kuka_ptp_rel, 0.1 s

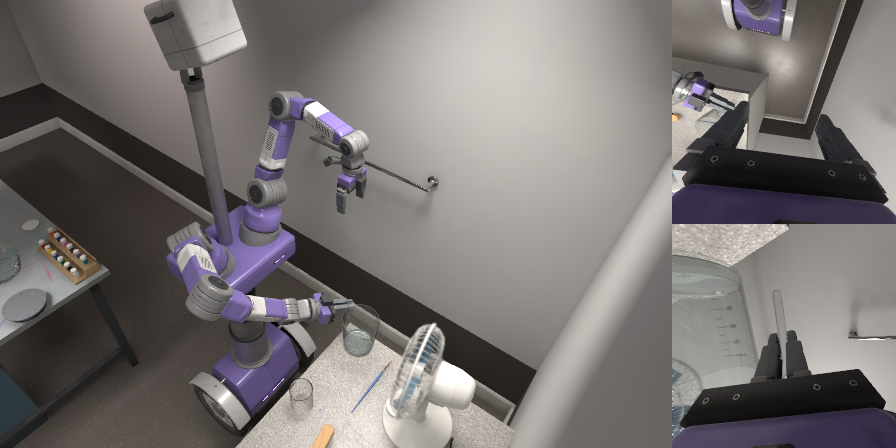R joints 23 60 29 119 -52 -32 -29, 490 70 140, 48 82 -31, -87 49 -4, 12. L joints -3 -3 2 103 -20 82 8, 349 251 400, 0 0 -100, 0 100 0, 94. Torso joints 360. Camera 1015 -709 1378, -44 59 -68, 79 62 2

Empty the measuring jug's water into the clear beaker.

R: PTP_REL {A1 1.82, A2 -0.75, A3 0.86, A4 1.03, A5 -1.88, A6 0.88, A7 1.82}
R: GRIP(0.0)
